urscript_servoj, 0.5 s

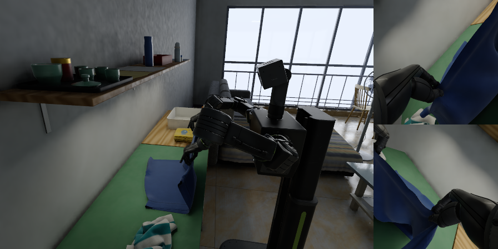R joints 78 79 -63 140 71 -69 44, 424 -220 1037, 10 4 -99, 94 33 11, 0, tips 13 33 104, 18 43 106, 3 39 106, -11 38 102, -23 73 92. L joints 123 29 -119 138 56 -70 111, 415 46 988, 10 -2 -100, -99 13 -10, 0, tips 16 -33 104, 19 -44 106, 4 -35 104, -11 -38 102, -24 -73 92. Torso joints 685. Base. Camera 306 910 1500, 14 -93 -35, -99 -15 2
servoj([1.3532, 1.3737, -1.0948, 2.4367, 1.2372, -1.2078, 0.7743]) # right
rq_move(255) # right
set_thumb([0.013, 0.033, 0.104]) # right
set_index([0.018, 0.043, 0.106]) # right
set_middle([0.003, 0.039, 0.106]) # right
set_ring([-0.011, 0.038, 0.102]) # right
set_little([-0.023, 0.073, 0.092]) # right
servoj([2.1432, 0.5065, -2.0712, 2.4090, 0.9817, -1.2278, 1.9301]) # left
rq_move(255) # left
set_thumb([0.016, -0.033, 0.104]) # left
set_index([0.019, -0.044, 0.106]) # left
set_middle([0.004, -0.035, 0.104]) # left
set_ring([-0.011, -0.038, 0.102]) # left
set_little([-0.024, -0.073, 0.092]) # left
set_torso([0.685])
set_base([0.000, 0.000, 0.0000])

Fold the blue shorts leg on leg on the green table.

servoj([1.3587, 1.4066, -1.0854, 2.4735, 1.2681, -1.2116, 0.7745]) # right
set_thumb([0.020, 0.075, 0.074]) # right
set_index([0.014, 0.016, 0.090]) # right
set_middle([0.005, 0.025, 0.097]) # right
set_little([-0.022, 0.073, 0.092]) # right
servoj([2.1592, 0.4996, -2.0754, 2.4355, 0.9958, -1.2323, 1.9450]) # left
rq_move(254) # left
set_thumb([0.020, -0.075, 0.075]) # left
set_index([0.014, -0.015, 0.089]) # left
set_middle([0.005, -0.026, 0.098]) # left
set_ring([-0.011, -0.039, 0.102]) # left
set_little([-0.024, -0.073, 0.093]) # left
set_base([0.000, 0.000, -0.0001])
